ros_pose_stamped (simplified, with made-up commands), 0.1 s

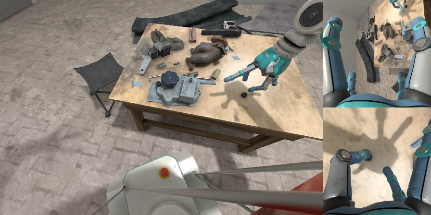R 311 -422 78, 5 14 -99, 94 -34 0, 35, tips 0 -24 123, 91 0 113, 0 24 123, -95 0 110. L 406 76 474, 9 -90 -43, -96 3 -26, 126, tips 0 73 123, 73 0 123, 0 -73 123, -73 0 123. Camera 143 -25 417, 48 -19 -86, -37 -93 0
right_pose: {position: {x: 0.3108, y: -0.4218, z: 0.0784}, orientation: {x: -0.816, y: -0.573, z: -0.061, w: 0.045}}
right_gripper: {position: 0.0346}
right_thumb: {thumb_x: 0.0000, thumb_y: -0.0239, thumb_z: 0.1229}
right_index: {index_x: 0.0911, index_y: 0.0000, index_z: 0.1129}
right_middle: {middle_x: 0.0000, middle_y: 0.0241, middle_z: 0.1234}
right_ring: {ring_x: -0.0949, ring_y: 0.0000, ring_z: 0.1098}
left_pose: {position: {x: 0.4060, y: 0.0756, z: 0.4743}, orientation: {x: 0.536, y: -0.653, z: 0.444, w: 0.297}}
left_gripper: {position: 0.1261}
left_thumb: {thumb_x: 0.0000, thumb_y: 0.0727, thumb_z: 0.1231}
left_index: {index_x: 0.0728, index_y: 0.0000, index_z: 0.1231}
left_middle: {middle_x: 0.0000, middle_y: -0.0728, middle_z: 0.1231}
left_ring: {ring_x: -0.0728, ring_y: 0.0000, ring_z: 0.1231}

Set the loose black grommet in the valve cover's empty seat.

right_pose: {position: {x: 0.3032, y: -0.4411, z: 0.0568}, orientation: {x: -0.816, y: -0.573, z: -0.058, w: 0.041}}
right_gripper: {position: 0.0345}
right_thumb: {thumb_x: 0.0000, thumb_y: -0.0231, thumb_z: 0.1229}
right_index: {index_x: 0.0934, index_y: 0.0000, index_z: 0.1107}
right_middle: {middle_x: 0.0000, middle_y: 0.0236, middle_z: 0.1230}
right_ring: {ring_x: -0.0971, ring_y: 0.0000, ring_z: 0.1076}
left_pose: {position: {x: 0.4060, y: 0.0756, z: 0.4744}, orientation: {x: 0.536, y: -0.653, z: 0.445, w: 0.297}}
